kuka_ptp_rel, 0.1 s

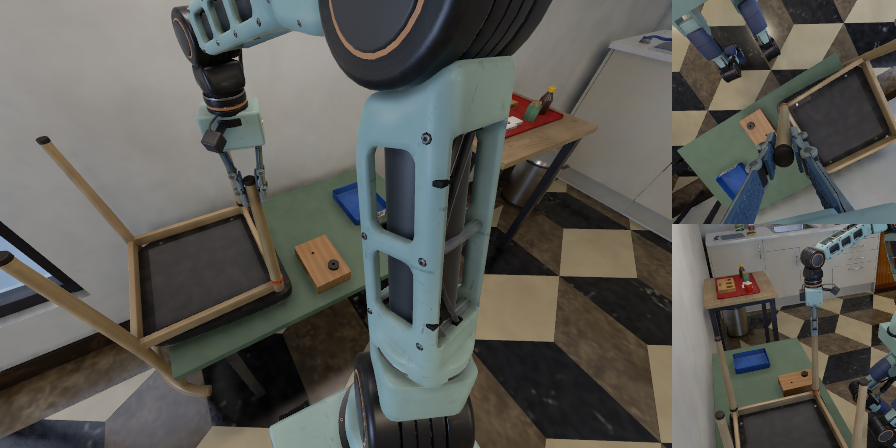R joints 19 14 34 97 -8 72 -151, 472 77 418, 0 -1 -100, 20 98 -1, 23. Torso joints 219. Base. Camera -7 102 796, 63 -28 -72, -41 -91 0

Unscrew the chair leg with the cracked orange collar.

PTP_REL {A1 -0.84, A2 -0.18, A3 -1.07, A4 -0.16, A5 0.40, A6 0.20, A7 6.52}
GRIP(33.9)
